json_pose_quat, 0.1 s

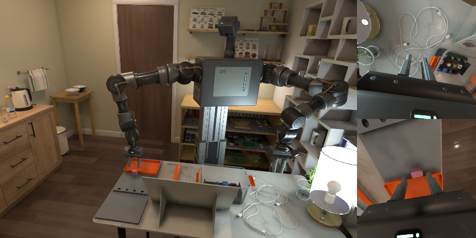R 99 -564 92, 0 0 -100, -30 -95 0, 50. L 449 158 233, 8 -5 -100, -23 -97 3, 26. Base. Camera 1248 -516 838, -92 18 -36, 18 98 3
{"right": {"position": [0.099, -0.564, 0.092], "rotation": [0.000, -0.988, 0.154, -0.001], "gripper": 0.050}, "left": {"position": [0.449, 0.158, 0.233], "rotation": [0.020, 0.992, -0.114, 0.043], "gripper": 0.026}, "base": [0.000, 0.000, 0.000]}

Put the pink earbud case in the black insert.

{"right": {"position": [0.099, -0.564, 0.087], "rotation": [0.000, -0.987, 0.158, -0.001]}, "left": {"position": [0.448, 0.158, 0.233]}}
